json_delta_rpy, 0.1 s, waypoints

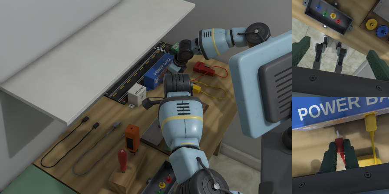R 611 -542 52, 32 -10 -94, -28 -96 1, 15. L 499 -11 277, 0 0 -100, 0 -100 0, 110. Base. Camera 404 651 1083, 19 -69 -70, -96 -27 0

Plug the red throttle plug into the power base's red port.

{"right": {"position": {"x": 6.3, "y": -5.9, "z": -0.2}, "grip": 0.06}, "left": {"position": {"x": 0.1, "y": -0.1, "z": -0.1}}, "base": {"forward": 0.5, "left": -0.3, "turn_left": 0.0}}
